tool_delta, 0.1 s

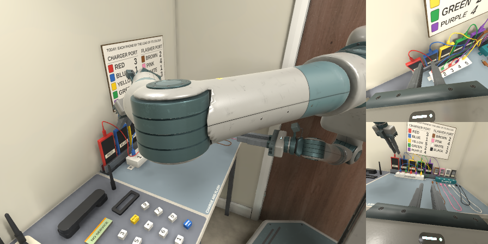R 238 456 735, -86 10 50, 50 -1 87, 26. L -231 365 690, -48 75 45, 70 2 72, 27. Base. Camera 569, -1 46 89, 100 1 0

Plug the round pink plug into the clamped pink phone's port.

R500500500500500500500 L501551502477471533500 B500500500
